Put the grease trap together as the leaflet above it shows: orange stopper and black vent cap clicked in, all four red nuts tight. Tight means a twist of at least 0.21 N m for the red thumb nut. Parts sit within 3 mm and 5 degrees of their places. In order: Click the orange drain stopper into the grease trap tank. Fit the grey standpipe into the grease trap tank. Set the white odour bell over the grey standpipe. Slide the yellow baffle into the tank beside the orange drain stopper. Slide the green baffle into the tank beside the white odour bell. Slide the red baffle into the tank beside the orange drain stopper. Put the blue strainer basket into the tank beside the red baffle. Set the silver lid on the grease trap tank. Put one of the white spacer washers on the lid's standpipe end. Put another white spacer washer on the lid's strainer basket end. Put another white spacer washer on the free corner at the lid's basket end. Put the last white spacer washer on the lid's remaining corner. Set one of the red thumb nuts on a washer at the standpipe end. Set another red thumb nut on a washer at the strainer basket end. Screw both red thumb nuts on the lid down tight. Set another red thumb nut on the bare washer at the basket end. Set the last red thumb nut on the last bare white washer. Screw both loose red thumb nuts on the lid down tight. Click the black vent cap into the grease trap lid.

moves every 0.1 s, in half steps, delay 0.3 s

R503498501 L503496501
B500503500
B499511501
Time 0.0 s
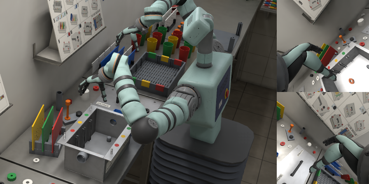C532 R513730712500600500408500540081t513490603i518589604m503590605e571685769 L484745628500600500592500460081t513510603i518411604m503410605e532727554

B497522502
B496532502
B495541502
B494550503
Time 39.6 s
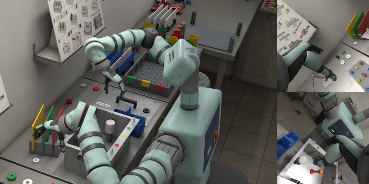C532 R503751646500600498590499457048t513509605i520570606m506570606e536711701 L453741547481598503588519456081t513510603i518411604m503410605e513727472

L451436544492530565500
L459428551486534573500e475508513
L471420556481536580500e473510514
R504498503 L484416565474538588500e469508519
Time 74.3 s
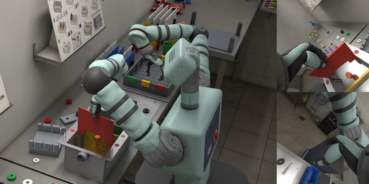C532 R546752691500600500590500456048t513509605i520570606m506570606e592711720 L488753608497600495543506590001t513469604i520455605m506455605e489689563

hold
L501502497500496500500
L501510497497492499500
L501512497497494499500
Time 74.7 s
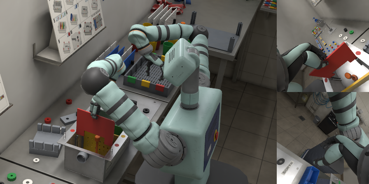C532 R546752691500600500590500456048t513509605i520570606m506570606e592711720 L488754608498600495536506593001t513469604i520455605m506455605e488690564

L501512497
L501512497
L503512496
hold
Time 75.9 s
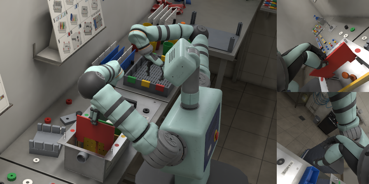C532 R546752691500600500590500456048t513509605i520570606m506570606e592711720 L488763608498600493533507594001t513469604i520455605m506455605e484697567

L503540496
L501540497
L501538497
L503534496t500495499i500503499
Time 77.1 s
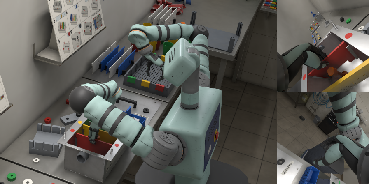C532 R546752691500600500590500456048t513509605i520570606m506570606e592711720 L488783608498600493533507594005t512470604i520453605m505453605e478712570

R500498496t500504500i500498500m500497500 L501494497i500498500
R494498489t500509500i500492500m500491500 L501478497
R486504482500498500500t500513500i500489500m500488500 L501460497
R471524475500496500500t500502500i500497500m500497500 L498458488
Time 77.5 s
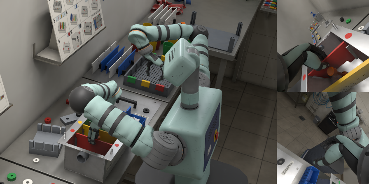C532 R546752691500600500590500456048t513509605i520570606m506570606e592711720 L488783608498600493533507594014t512474604i520448605m505447605e478712570

R454546468500496500500t500506499i500497499m500496499 L494464471500498500500
R436560459500494500500t500502500i500496500m500497500e416510499 L481468442
R427566452501494502500t500502499i500497499m500498499 L472472413
R431562446501494502500t501508498i500495499m500496499 L468476392502500499500e488478391
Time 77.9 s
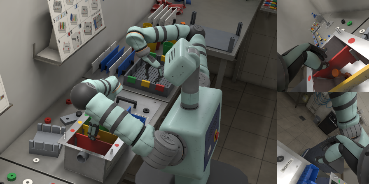C532 R541756687500600500591500458031t513517605i520562606m506561606e582712721 L488776606498600493533507594015t512474604i520447605m505447605e479706566

R441552443499494503500t500502500i500498500m500498500 L467476382e496480376
R460538451499496503500t500503500m500498500 L469470381502500499500
R481526467t500507499i499496500m500496499 L469464385502500499500
R493512483t500499500i500499500m500500501 L469456390502500499500
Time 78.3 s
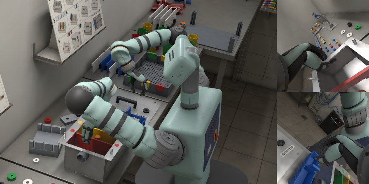C532 R527769678501600500593499462024t513521604i520558605m506558605e566715719 L482771590499600495532506594015t512474604i520447605m505447605e477701549

Ri500501500m500501501 L467448395503500501500
L467442402503500501500
R502498499i500501500 L470444412
L475458436500500500500
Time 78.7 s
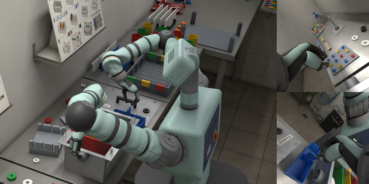C532 R521776671500600500593500464015t513527603i519555605m506555604e556719717 L474764565500600497533503594015t512474604i520447605m505447605e483695520

L483476459
L492488480
hold
hold
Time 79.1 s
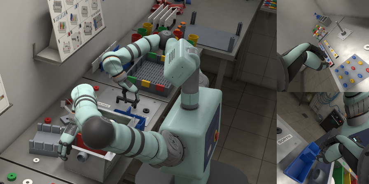C532 R521776671500600500593500464022t513522604i520557605m506557606e556720717 L467753546500600500533500594015t512474604i520447605m505447605e497693499

hold
hold
hold
R503498501
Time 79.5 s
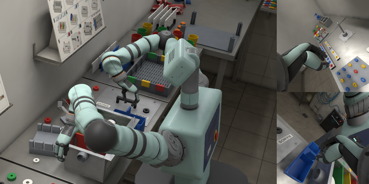C532 R521776671500600500593500464022t513522604i520557605m506557606e556720717 L466752544500600500533501595015t512474604i520447605m505447605e498693499

L501496502
hold
hold
hold
R504512498500498500500
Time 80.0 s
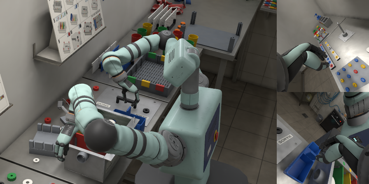C532 R521776671500600500593500464022t513522604i520557605m506557606e556720717 L466752545500600499533501595015t512474604i520447605m505447605e498693499

R504528498
R504532500
R503530501t500502500i500498500m500496499
R502526499501500502500t500504500i500496500m500494499
R504522498i500496500m500494500
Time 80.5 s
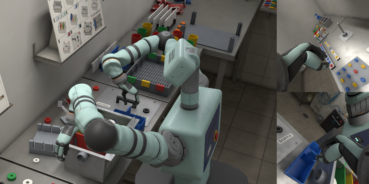C532 R521780671500600500594500465022t513522604i520557605m506557606e556721717 L466752545500600499533501595015t512474604i520447605m505447605e498693499

R504512498i500495500m500495500
Rt500503500i500495500m500496500
R503498501i500495500m500495500
Rt500503500i500495500m500495500
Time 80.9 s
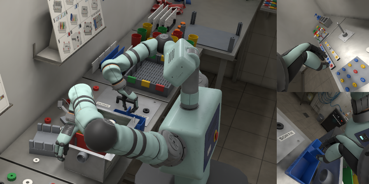C532 R521786671500600500593500465015t513525604i520554605m506552605e555724718 L466752545500600499533501595015t512474604i520447605m505447605e498693499

R502498499t499503500i500495500m500495500
Rt499499501i500495500m499500500
Rt500501500i500498500m500499499
Rt501515495i498494497m499493496
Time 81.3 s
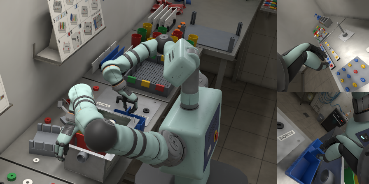C532 R522787671500600500594500465006t513528604i520547605m506546606e555725718 L466752545500600499533501595015t512474604i520447605m505447605e498693499

Rt504530486i497488493m499486492
Rt505537478i496483490m498482489
R502484499t505535479
R502464499m499482489
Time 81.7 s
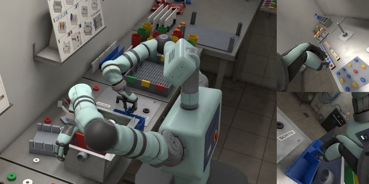C532 R521787671499600500594500465003t513529604i520545605m505545605e555725718 L466752545500600499533501595015t512474604i520447605m505447605e498693499

R502434499i496482491
R502402499
R500382496 L504498498
R494374492
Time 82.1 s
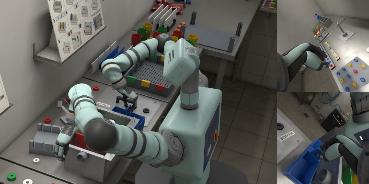C532 R521784671500600500594500465001t513531604i519545605m505544605e555723718 L466752545500600499533501595015t512474604i520447605m505447605e498693499

R481380476
R467396450
R454416425
R446436406
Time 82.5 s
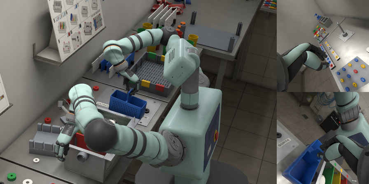C532 R520756670499600500593501464001t513531603i520545605m505545605e556709714 L466752545500600499533501595015t512474604i520447605m505447605e498693499

R444454394
R448468387
R448480385
R448490385
